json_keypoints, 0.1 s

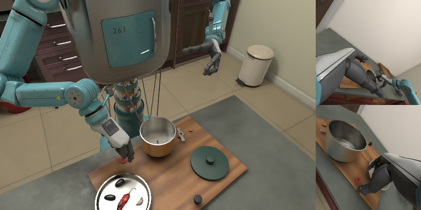R 446 -185 66, 0 0 -100, 94 34 0, 42, tips 15 7 125, 15 85 126, 6 43 74. L 335 153 239, 9 -100 -3, -99 -9 13, 96, tips 15 12 123, 21 -106 124, 4 -106 125. Base. Camera 818 -258 633, -62 34 -70, 47 88 0
{"right": {"points": [446.3, -185.6, 186.0, 416.6, -195.9, 66.1, 475.0, -174.6, 65.9], "thumb": [15.3, 7.0, 124.7], "index": [15.4, 84.8, 125.5], "middle": [6.1, 43.4, 74.3]}, "left": {"points": [324.6, 272.5, 242.0, 277.6, 147.9, 246.5, 392.2, 158.1, 231.4], "thumb": [15.1, 11.9, 123.1], "index": [21.2, -105.6, 124.3], "middle": [4.1, -106.2, 125.3]}, "base": [0.0, 0.0, 0.000]}

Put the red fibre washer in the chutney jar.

{"right": {"points": [445.2, -185.1, 173.8, 423.3, -192.6, 53.8, 466.9, -176.7, 53.8], "thumb": [15.3, 18.1, 124.7], "index": [15.4, 72.7, 125.5], "middle": [5.9, 43.4, 75.0]}, "left": {"points": [324.7, 272.8, 241.7, 277.7, 148.2, 246.2, 392.2, 158.4, 231.2]}}
